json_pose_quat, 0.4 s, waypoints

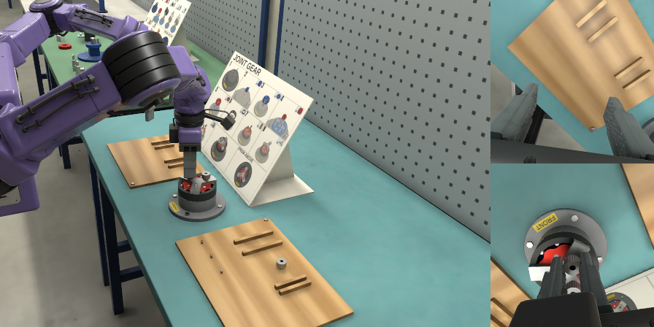R 461 -88 942, 0 0 -100, 33 94 0, 20. L 402 173 992, 0 0 -100, 66 -76 0, 76. Base. Camera 133 -986 1490, 41 77 -48, 90 -44 6
{"right": {"position": [0.461, -0.088, 0.942], "rotation": [0.001, -0.168, -0.986, -0.001], "gripper": 0.020}, "left": {"position": [0.402, 0.173, 0.992], "rotation": [0.000, -0.937, -0.350, 0.001], "gripper": 0.076}, "base": [0.000, 0.000, 0.000]}

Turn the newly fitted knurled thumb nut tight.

{"right": {"position": [0.462, -0.087, 0.942], "rotation": [0.001, -0.621, -0.784, -0.001], "gripper": 0.000}, "left": {"position": [0.403, 0.173, 0.992]}}
